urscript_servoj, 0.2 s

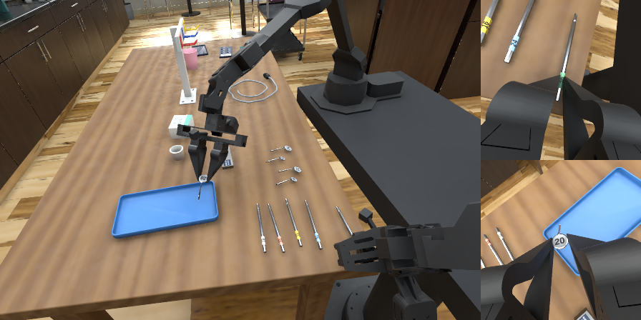R joints 28 33 79 29 37 130, 560 -132 904, 33 51 -79, 86 -51 3, 18. L joints 51 22 113 50 28 96, 293 64 834, -3 -55 -84, -100 5 0, 5. Camera 537 320 1315, -10 -76 -64, -98 19 -7
servoj([0.4946, 0.5755, 1.3845, 0.5083, 0.6475, 2.2608]) # right
rq_move(184) # right
servoj([0.8899, 0.3798, 1.9764, 0.8807, 0.4951, 1.6788]) # left
rq_move(236) # left

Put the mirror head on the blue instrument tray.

servoj([0.4824, 0.6815, 1.2068, 0.3469, 0.7265, 2.4712]) # right
rq_move(202) # right
servoj([0.8899, 0.3820, 1.9765, 0.8858, 0.4950, 1.6746]) # left
rq_move(254) # left
